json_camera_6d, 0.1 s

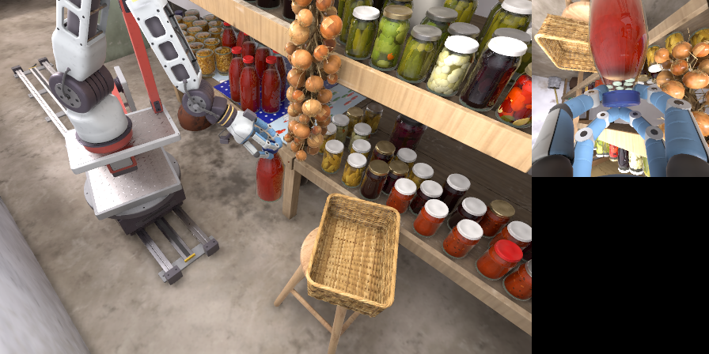R 23 -89 924, 78 46 42, 6 -73 68, 31, tips 19 -23 146, 18 25 146, -18 2 146, -18 -7 146. Base. Camera 959, 0 -67 -74
{"arm": {"position": [0.023, -0.089, 0.924], "rotation": [-0.619, 0.504, 0.603, 0.062, -0.733, 0.677], "gripper": 0.031, "thumb": [0.019, -0.023, 0.146], "index": [0.018, 0.025, 0.146], "middle": [-0.018, 0.002, 0.146], "ring": [-0.018, -0.007, 0.146]}, "base": [0.000, 0.000, 0.000]}

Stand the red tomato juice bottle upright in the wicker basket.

{"arm": {"position": [0.022, -0.092, 0.922], "rotation": [-0.622, 0.502, 0.601, 0.063, -0.733, 0.677], "gripper": 0.017, "thumb": [0.019, 0.007, 0.132], "index": [0.020, -0.019, 0.121], "middle": [-0.018, -0.038, 0.113], "ring": [-0.018, 0.034, 0.115]}, "base": [0.017, 0.005, -0.006]}
